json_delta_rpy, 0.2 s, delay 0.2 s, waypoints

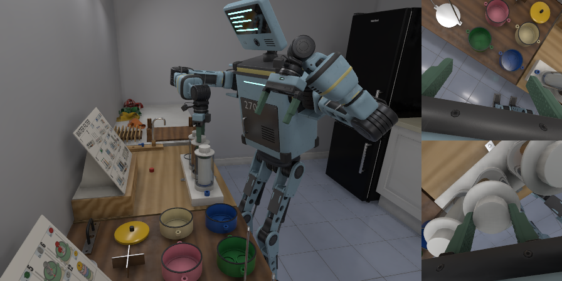R 377 -65 244, 0 1 -100, -71 -70 -1, 49. L 395 392 456, 44 -1 -90, 0 -100 1, 110. Base. Camera 984 965 654, -51 -79 -33, -84 54 1

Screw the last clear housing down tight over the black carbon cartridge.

{"right": {"position": {"x": -0.2, "y": -0.2, "z": 0.3}, "rotation": {"roll": 0.0, "pitch": 0.0, "yaw": -49.7}, "grip": 0.38}, "left": {"position": {"x": 0.0, "y": -0.2, "z": 0.1}, "rotation": {"roll": 0.1, "pitch": -0.5, "yaw": 0.0}}}
